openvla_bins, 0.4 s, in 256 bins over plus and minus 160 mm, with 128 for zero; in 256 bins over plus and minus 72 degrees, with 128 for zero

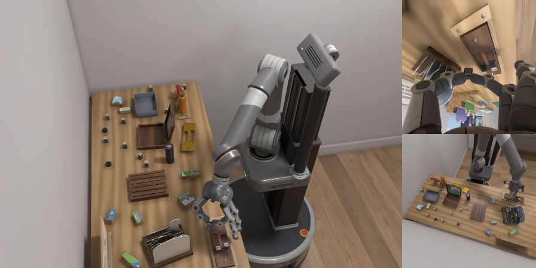R 36 333 1558, -19 92 34, 94 27 -22, 7, tips 0 -18 158, 30 105 171, 0 13 160, -30 105 171. Base. Camera 1433, 1 -71 -71

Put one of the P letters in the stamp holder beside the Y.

139 146 110 155 108 94 0 128 128 128 128 128 128 128 128 128 128 128 128 128 128 128
